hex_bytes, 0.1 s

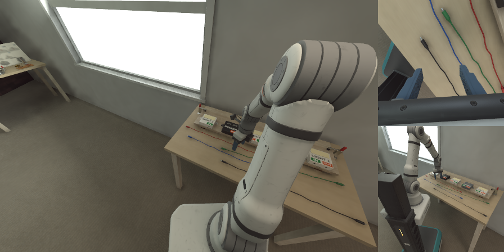R 276 586 442, 0 100 0, 80 0 60, 63. Base. Camera 1551, 0 70 71, 100 0 0

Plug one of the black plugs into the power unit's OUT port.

8767719067FF7FB67CC6C800800800
